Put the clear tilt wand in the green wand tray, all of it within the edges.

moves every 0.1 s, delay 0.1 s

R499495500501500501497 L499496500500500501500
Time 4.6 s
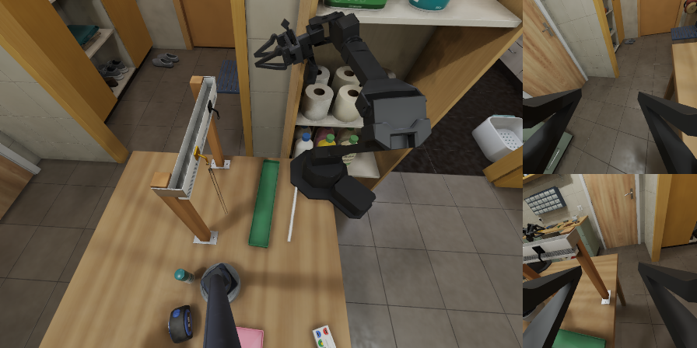C558 R497582390406533491496517598066 L331602233466541585594522527066

R498497496501498502500
R496500489500494505494
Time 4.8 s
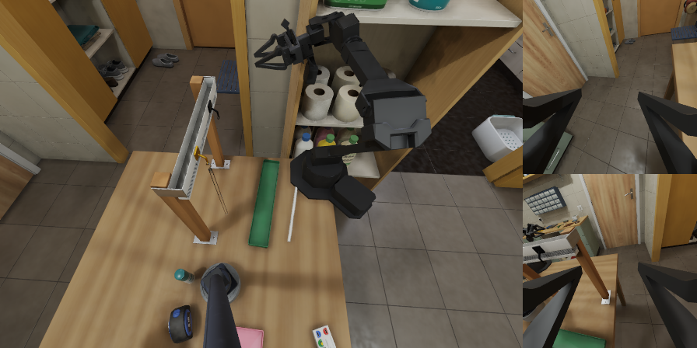C558 R497582390406533491496517598063 L331602233466541585594522527066

R494505476499486510500
R491510461497478515497
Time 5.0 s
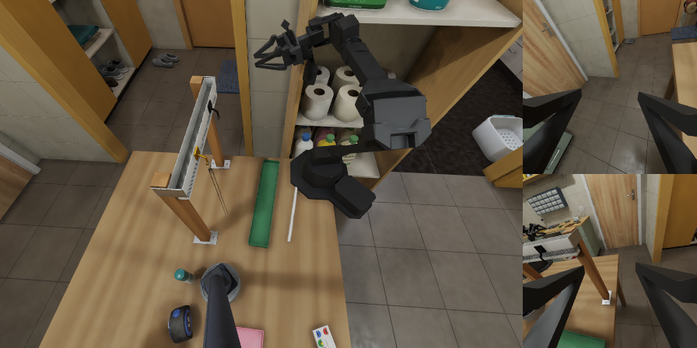C558 R497582388406531488493517598059 L331602233466541585594522527066

R489514448495472521500
R488516439493468526496
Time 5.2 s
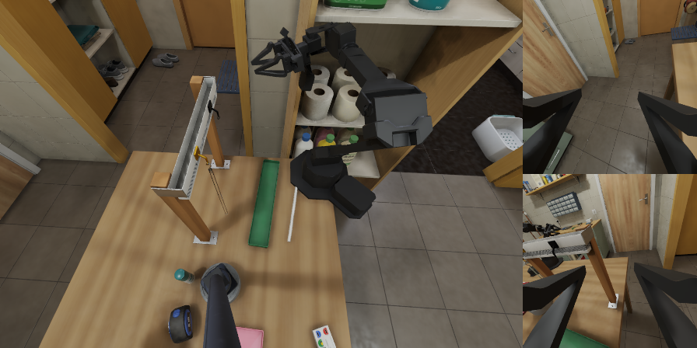C558 R496584382406524476480517597056 L331602233466541585594522527066

R488517433490467530500
R488518430487467531497
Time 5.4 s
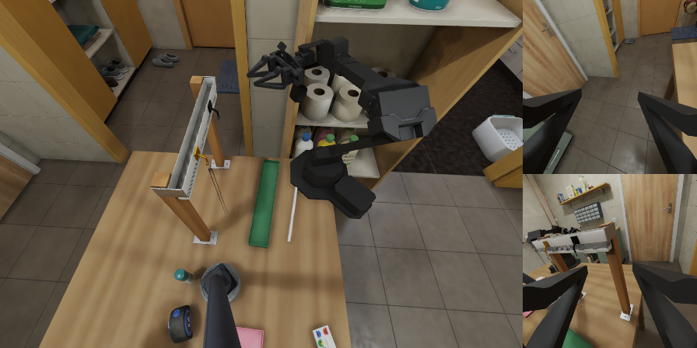C558 R494587373409510459461515591052 L331602233466541585594522527066

R487518428485470529500
R486519428484473526497
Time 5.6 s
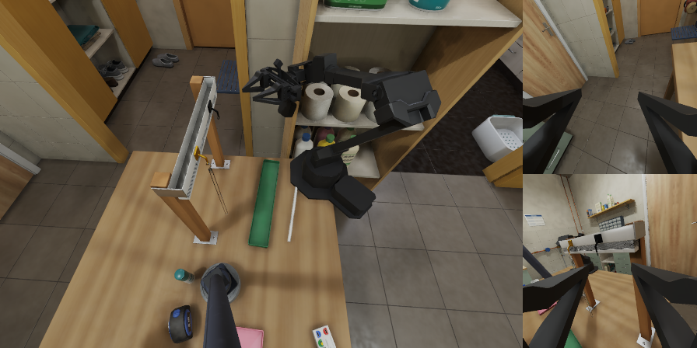C558 R491591362418492443442512581049 L331602233466541585594522527066

R485520429484477523500
R484520431485481520496
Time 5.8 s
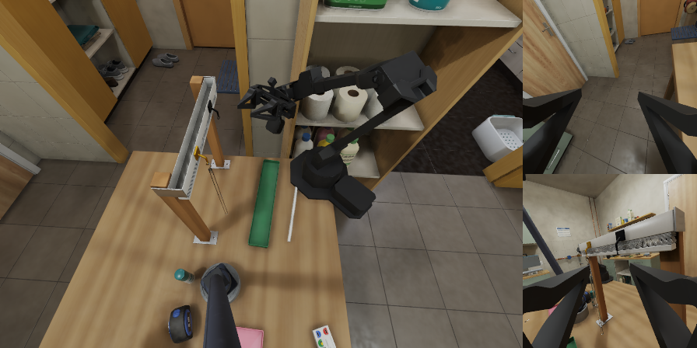C558 R489594350430476433429508570046 L331602233466541585594522527066

R483520434487485516500
R483520438490489513497
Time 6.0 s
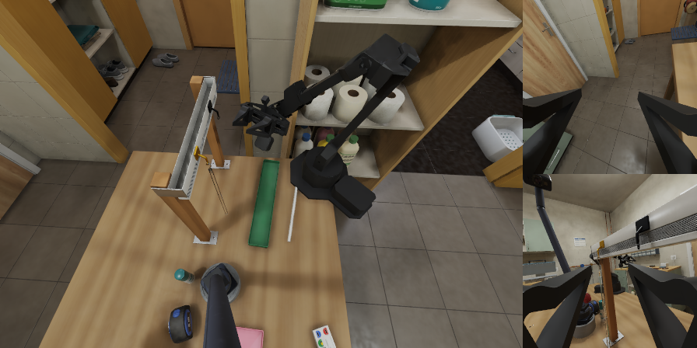C558 R486598339441463428421504562042 L331602233466541585594522527066

R486518448492494510500
R490514461495497507500
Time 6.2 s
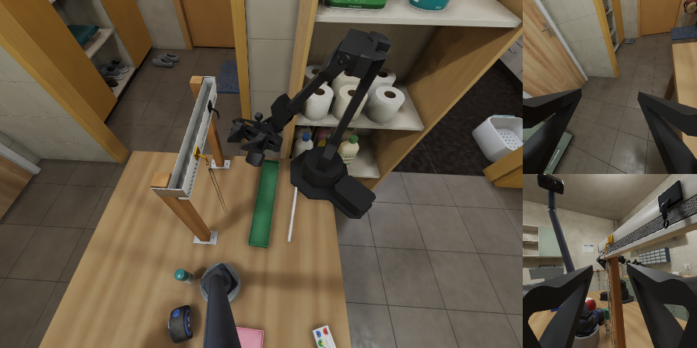C558 R483601329449456426418501557039 L331602233466541585594522527066

R493508476497499505500
hold
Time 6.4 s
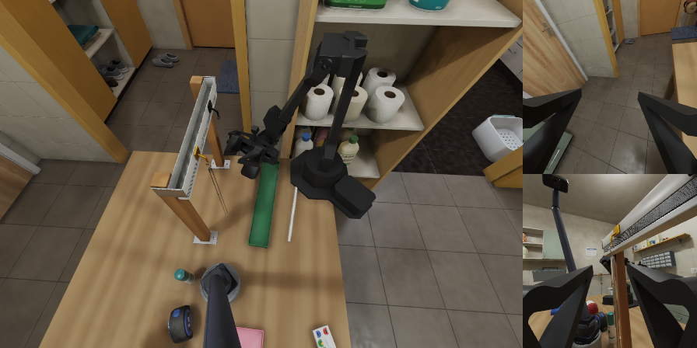C558 R482604322451453427416500555039 L331602233466541585594522527066

hold
hold
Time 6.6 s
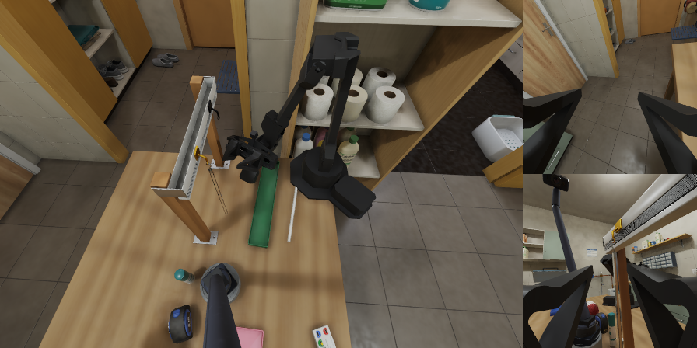C558 R482605321452452427416500555039 L331602233466541585594522527066

hold
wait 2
R495498495500500502497
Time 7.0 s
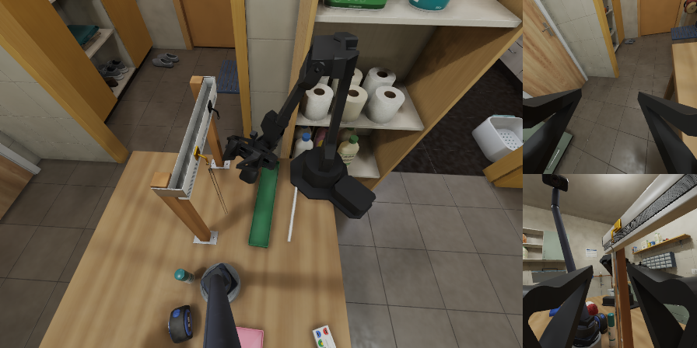C558 R481605321451452427417500555039 L331602233466541585594522527066

R490501490500500502490
R485503482501500503500
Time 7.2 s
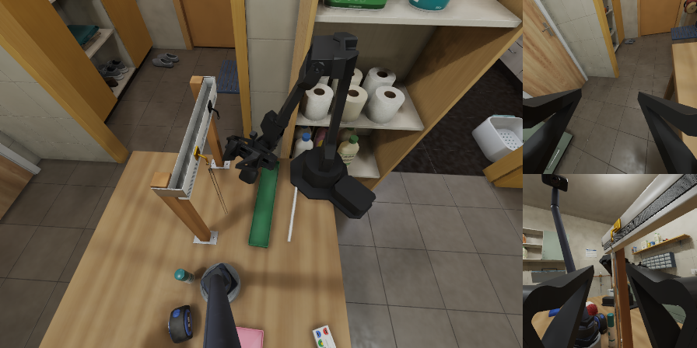C558 R481605320451452427417500556033 L331602233466541585594522527066

R481504477501500503493
R481502477
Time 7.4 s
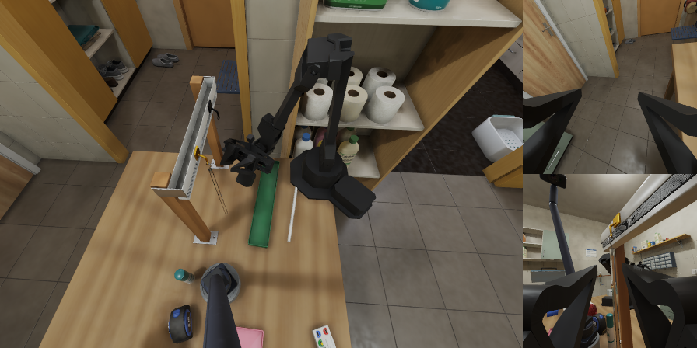C558 R479606318452452427417500556025 L331602233466541585594522527066

R483500479500500502497
R486498483
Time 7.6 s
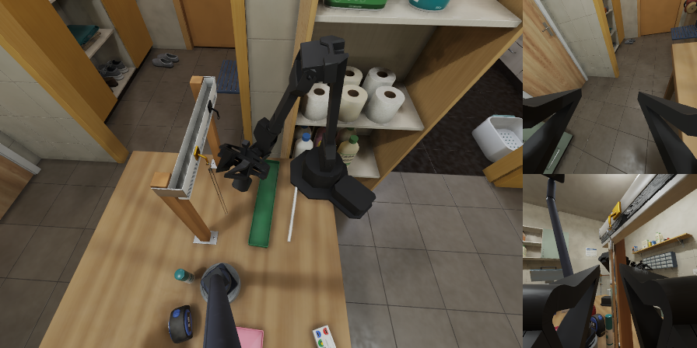C558 R476607314452452427417499555020 L331602233466541585594522527066

R490497487
R493497492
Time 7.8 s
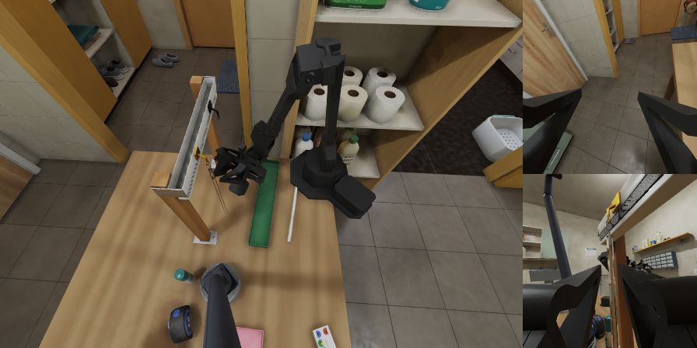C558 R474608311452452427417499555020 L331602233466541585594522527066

hold
hold
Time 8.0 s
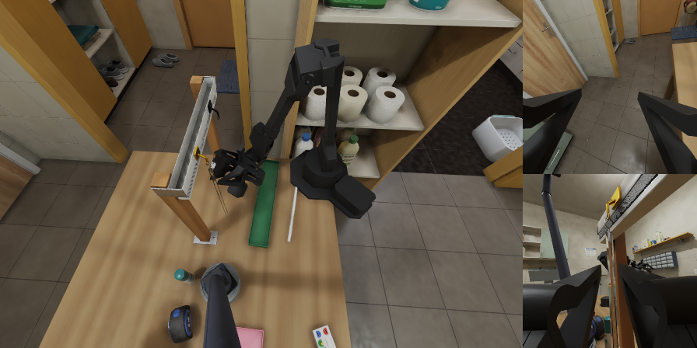C558 R473608310452452427417499555020 L331602233466541585594522527066

R498496499500500502480
hold
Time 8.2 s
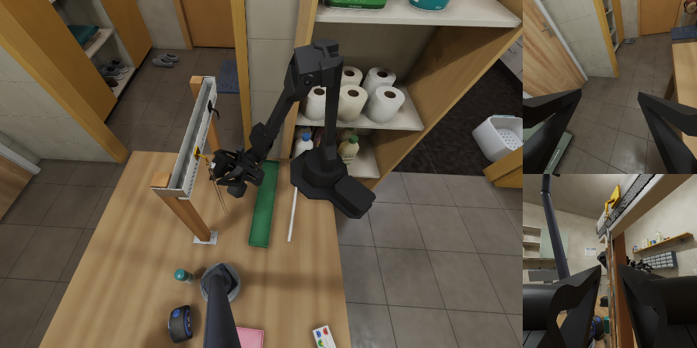C558 R473608310452452427417499556019 L331602233466541585594522527066

hold
hold
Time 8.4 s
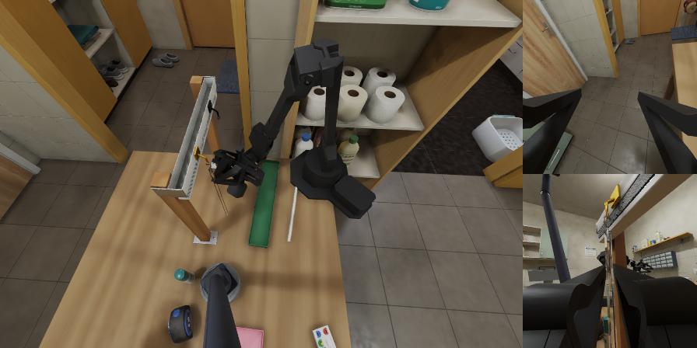C558 R473608310451452427417499556008 L331602233466541585594522527066

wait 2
R500493499
R500490498
R501489499
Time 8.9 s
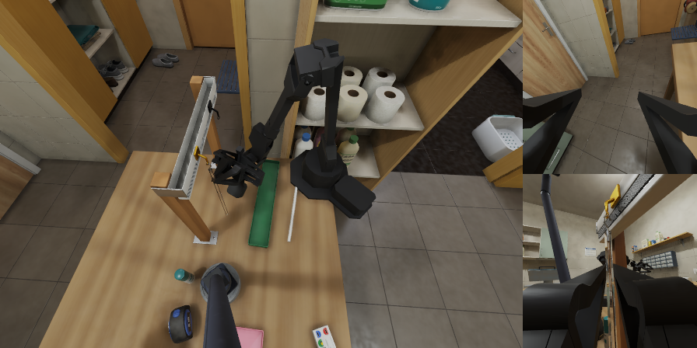C558 R473608310451452427417499556007 L331602233466541585594522527066

R502489499
R504490499499499502500
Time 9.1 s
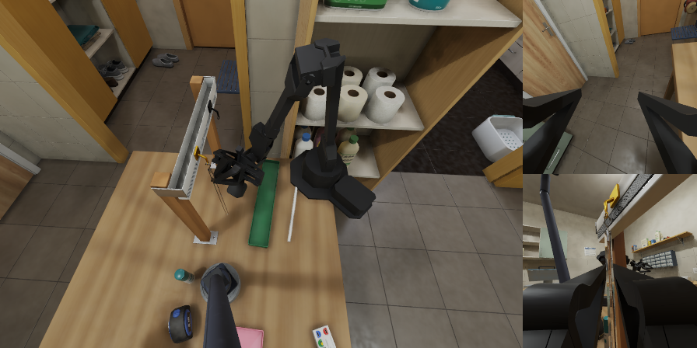C558 R473608310451453427417500556007 L331602233466541585594522527066

R506492499
R508492499
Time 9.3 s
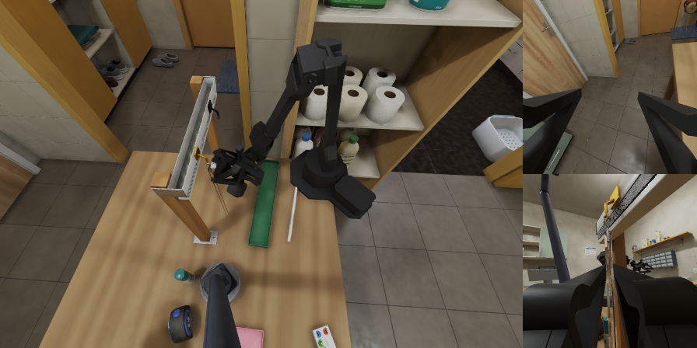C558 R473607310451453427417500556007 L331602233466541585594522527066

R509492499
R509491499499500503500
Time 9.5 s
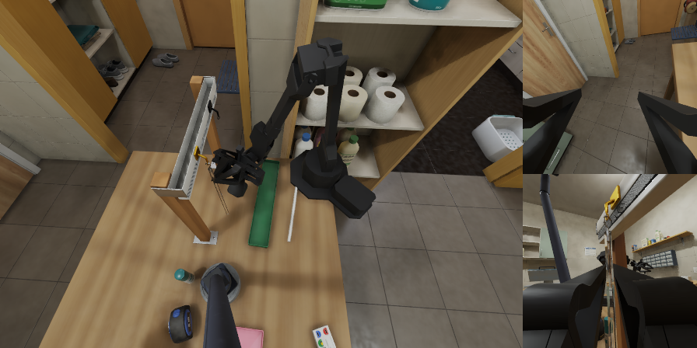C558 R473607310451453427417500556007 L331602233466541585594522527066

R509491499
R511490499
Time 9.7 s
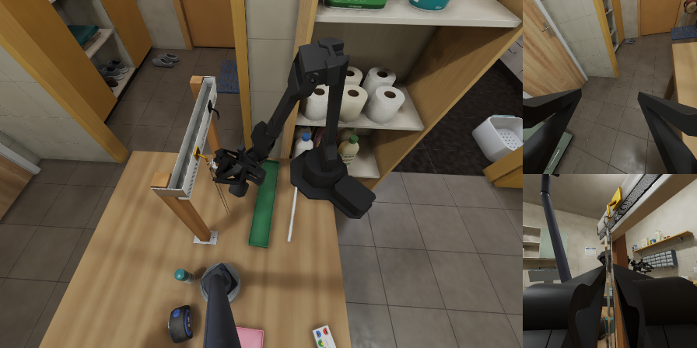C558 R474607310451453427417500555007 L331602233466541585594522527066

R514490500500500504500
R515490500
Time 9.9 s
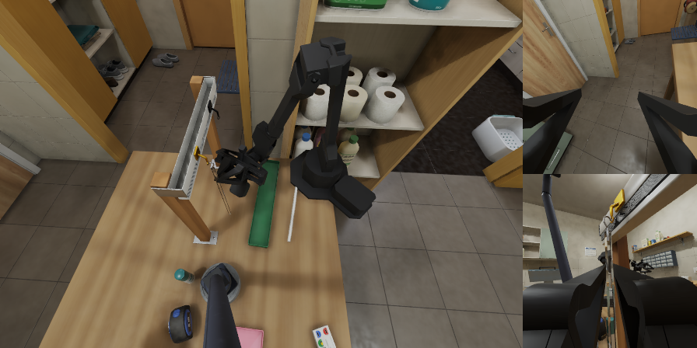C558 R475607310451453427417500556007 L331602233466541585594522527066

R514490500
hold
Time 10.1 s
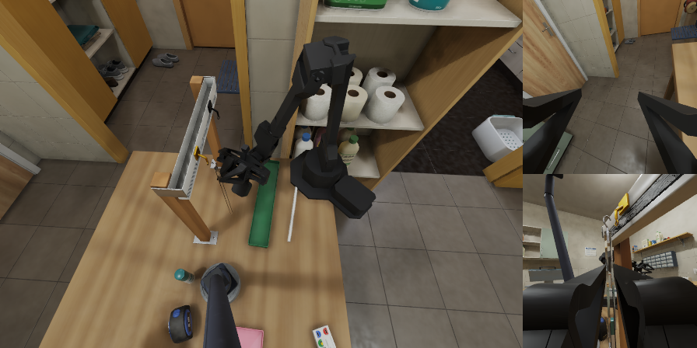C558 R477606310451453427417499556007 L331602233466541585594522527066

R507493500
R505494500499500502500
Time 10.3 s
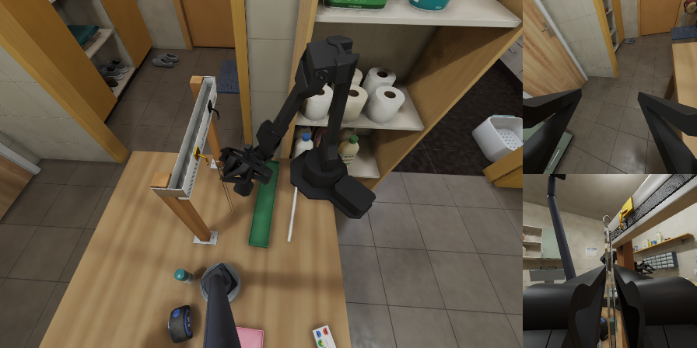C558 R478605310451452427417499556007 L331602233466541585594522527066

hold
hold
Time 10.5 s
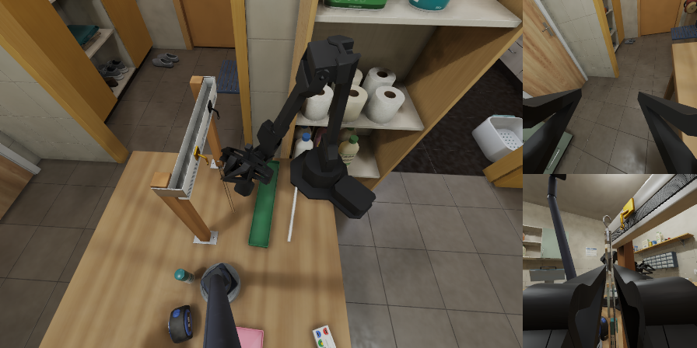C558 R478605310451452427417499556007 L331602233466541585594522527066

R503492497502499501500
R504491495506498500500
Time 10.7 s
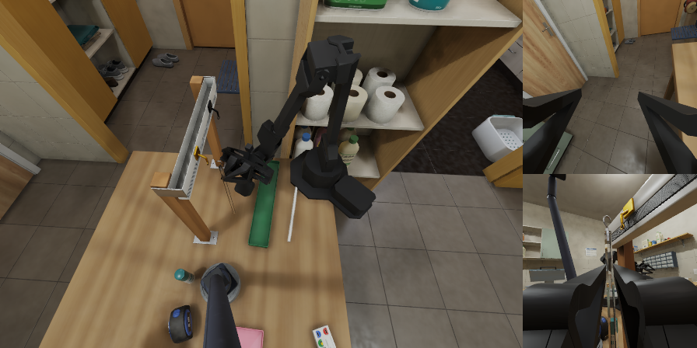C558 R479605310451452427417499556007 L331602233466541585594522527066

R504491490513496497500
R505491487520495494500
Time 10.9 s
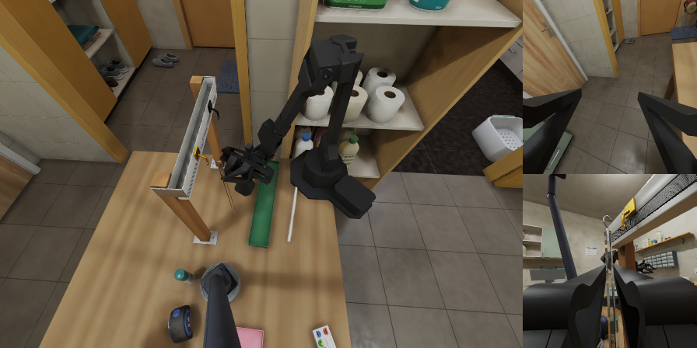C558 R479605309452454425417499555007 L331602233466541585594522527066

R505495485528494491500
R505499483534494490500
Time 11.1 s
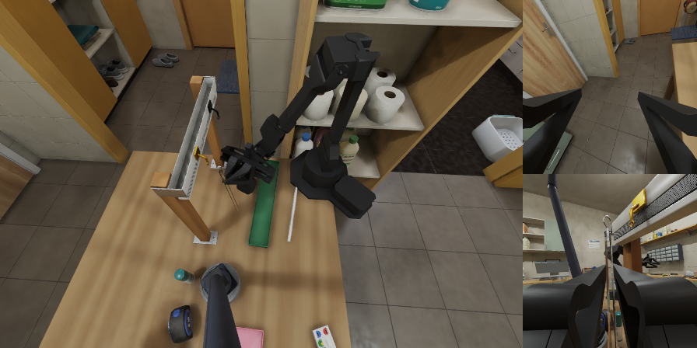C558 R480605307452463420414498552007 L331602233466541585594522527066

R507507484538493489500
R509516486540493489500
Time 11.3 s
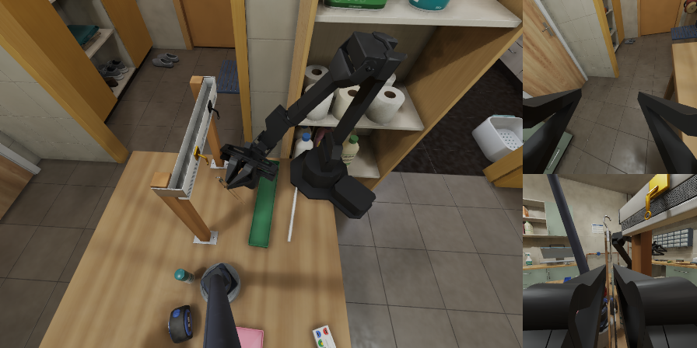C558 R481605304454481413412497547007 L331602233466541585594522527066

R513527490541492489500
R516536493541491490500
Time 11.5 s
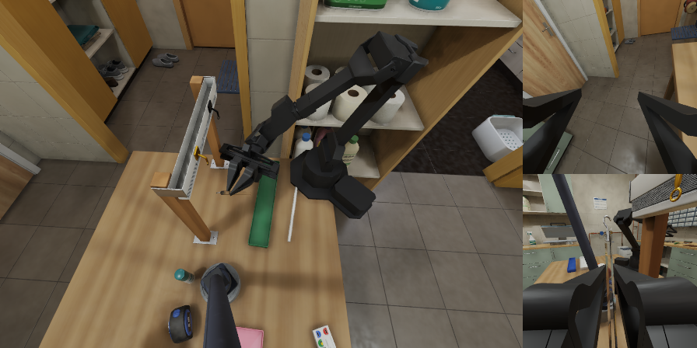C558 R483608302458504410409496542007 L331602233466541585594522527066

R519545499541490490500
R522552506541490490500
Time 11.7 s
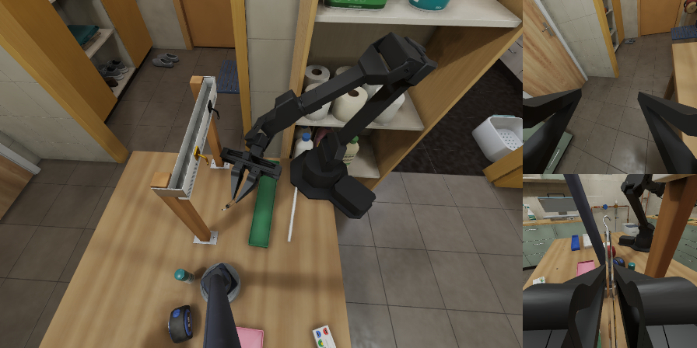C558 R486615300464528411407495537007 L331602233466541585594522527066

R524558513540490490500
R525561518538490491500
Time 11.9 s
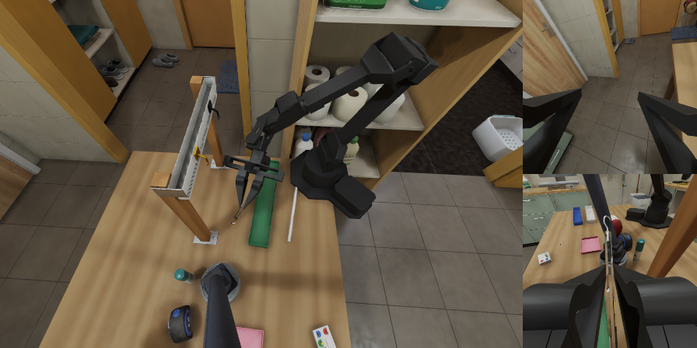C558 R490624301472550418405496530007 L331602233466541585594522527066

R523559520534491492500
R522554520529492492500
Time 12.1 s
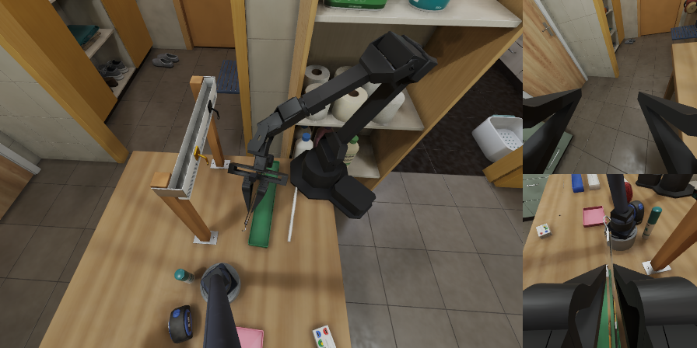C558 R494634303480568429403497525007 L331602233466541585594522527066

R520544517522494494500
R515531513515496496500
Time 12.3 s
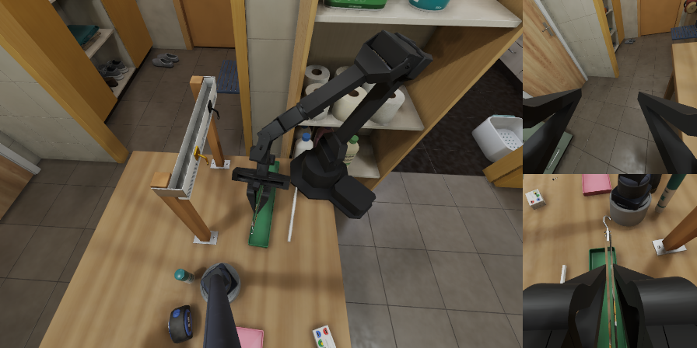C558 R498643306486580442402498520007 L331602233466541585594522527066

R509518508509497498500
hold
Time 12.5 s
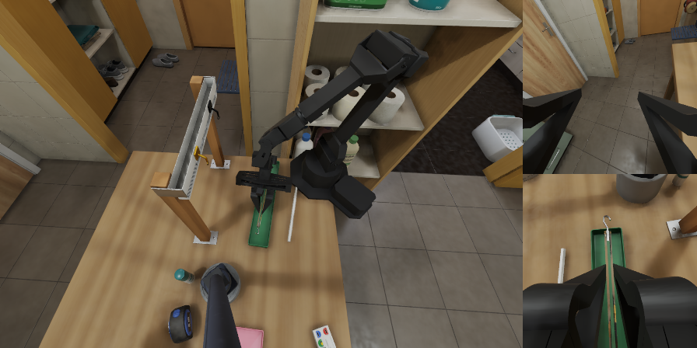C558 R500650309490586450402499518007 L331602233466541585594522527066

hold
hold
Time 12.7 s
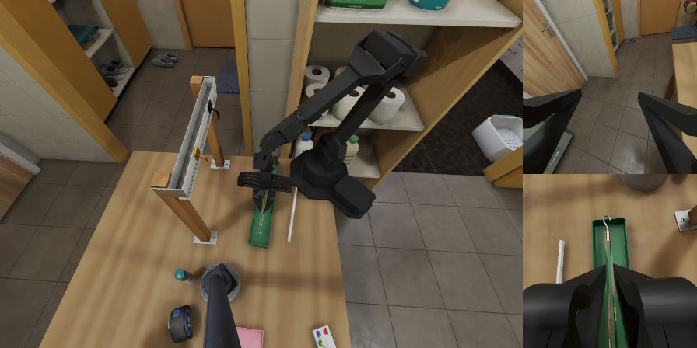C558 R501651310491588452401499516007 L331602233466541585594522527066

hold
hold
hold
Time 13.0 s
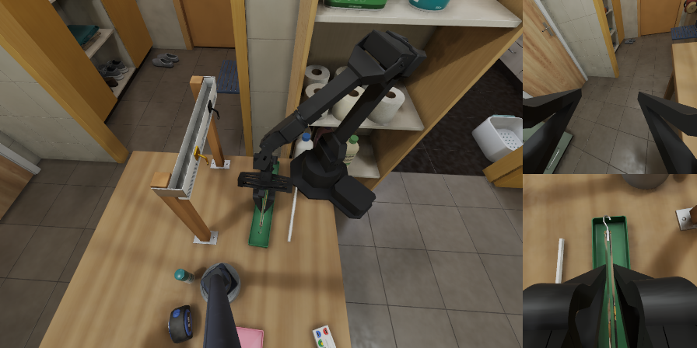C558 R501652310492588453401499516007 L331602233466541585594522527066

R499503498499500500500
R499508497498500501500
R498514497497501501500
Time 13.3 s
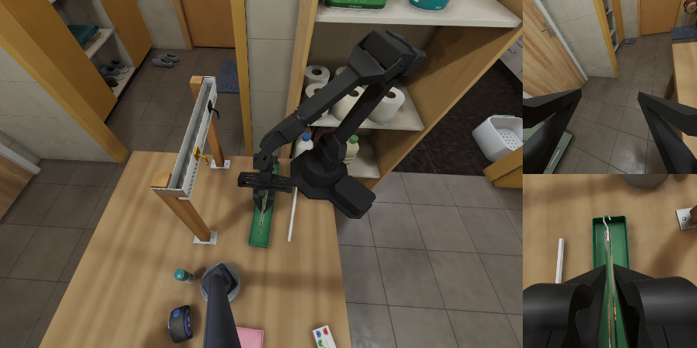C558 R501652310492588453401499516007 L331602233466541585594522527066

R497519497497502501500
R497520497497502501500
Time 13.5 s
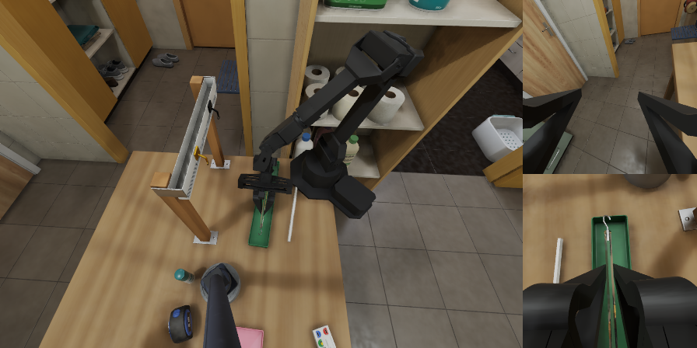C558 R501654310492587452401499515007 L331602233466541585594522527066

R497519499
R497516500
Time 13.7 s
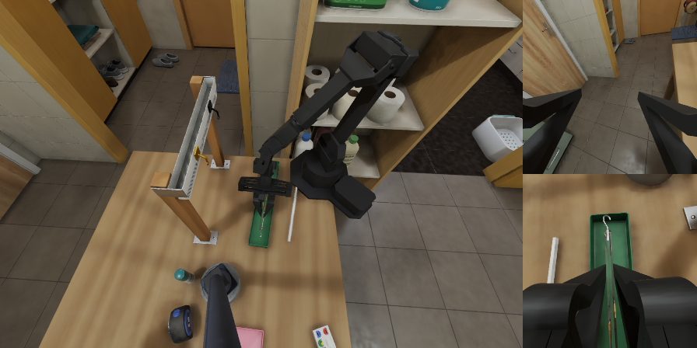C558 R501657309491586451401499515007 L331602233466541585594522527066

R498514501
R498511501
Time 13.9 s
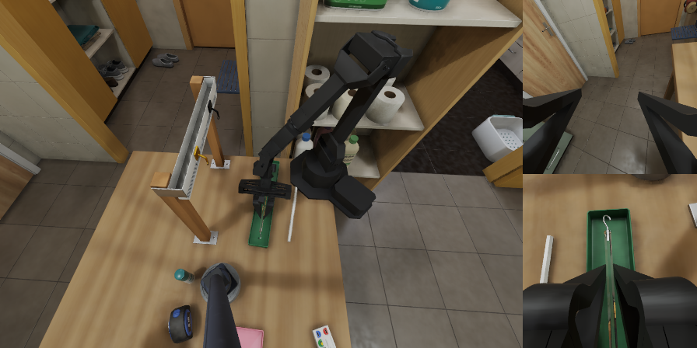C558 R501660309491586450401498516007 L331602233466541585594522527066

R498509501
R498505501499502500500
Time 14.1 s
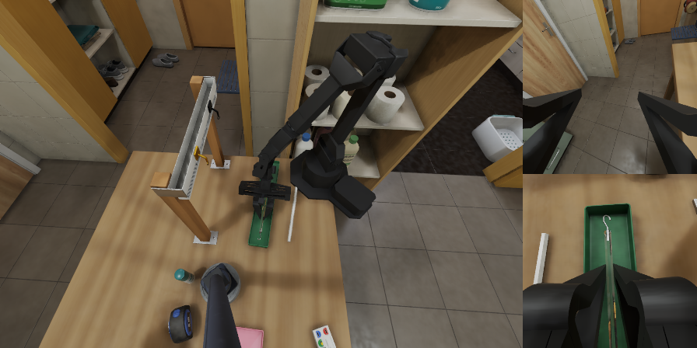C558 R501662309491586450401498516007 L331602233466541585594522527066

hold
hold
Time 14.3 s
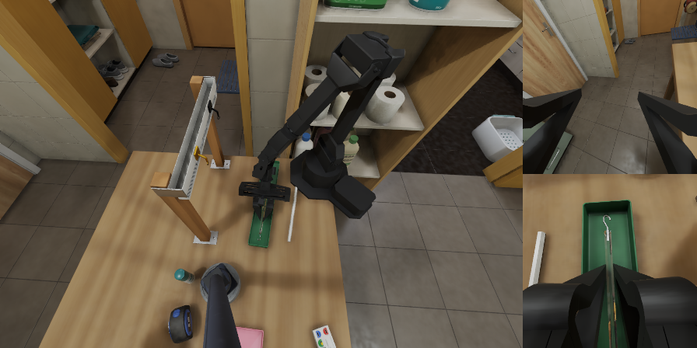C558 R501663309491586450401499516007 L331602233466541585594522527066

R499500501
R499500501500501500515
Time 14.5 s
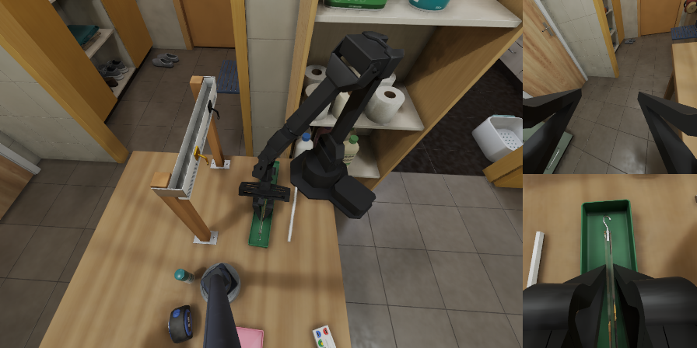C558 R501664309490586449401499517007 L331602233466541585594522527066

hold
hold
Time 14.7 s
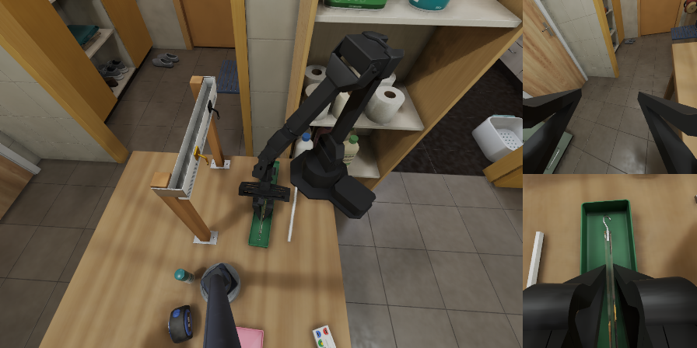C558 R501664309490586449401499517007 L331602233466541585594522527066

hold
hold
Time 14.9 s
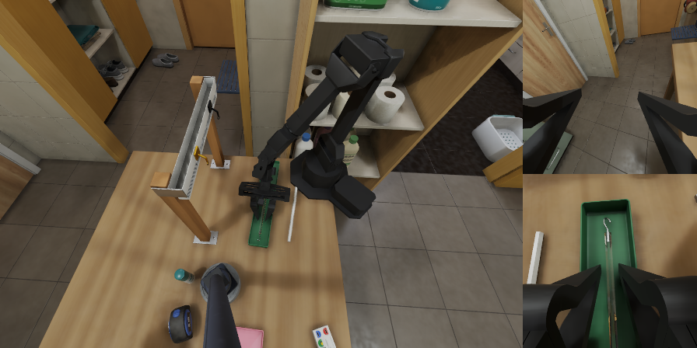C558 R501664309490586449401499517022 L331602233466541585594522527066

R499496501
R499492501
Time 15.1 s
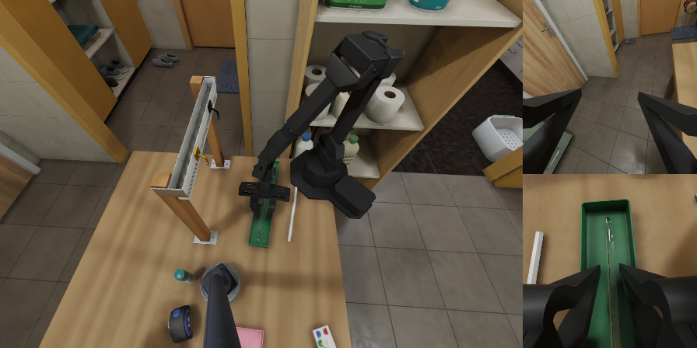C558 R501664309490586449401499517022 L331602233466541585594522527066

R499484502
R498476503499501501512
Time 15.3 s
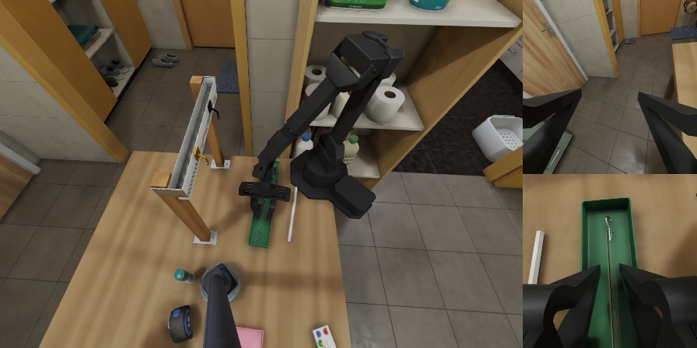C558 R501664309491586450401500517022 L331602233466541585594522527066

R497467506
R495459509499500503520
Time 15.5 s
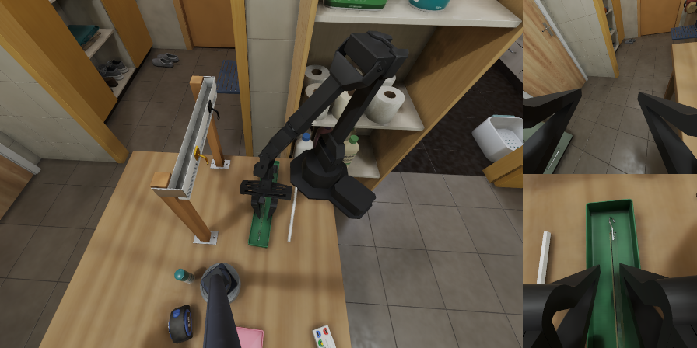C558 R502662310492586450402501518027 L331602233466541585594522527066

R495453512
R496451514500500503510
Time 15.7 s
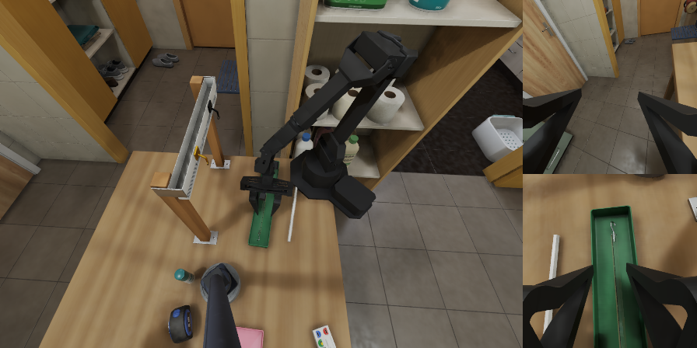C558 R503657311492586450402501518043 L331602233466541585594522527066

R496456513500500503500
R496464510
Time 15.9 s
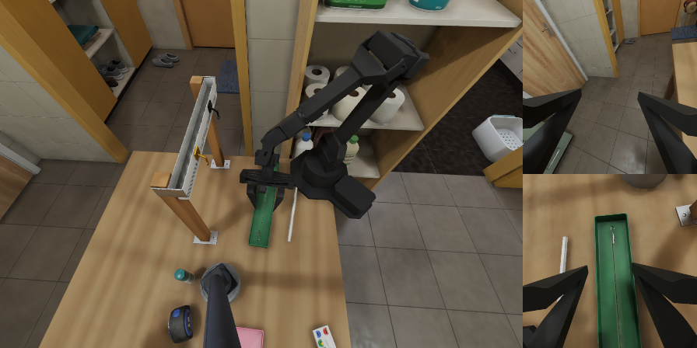C558 R503650313492586450402501518053 L331602233466541585594522527066

R496475507
R495484503
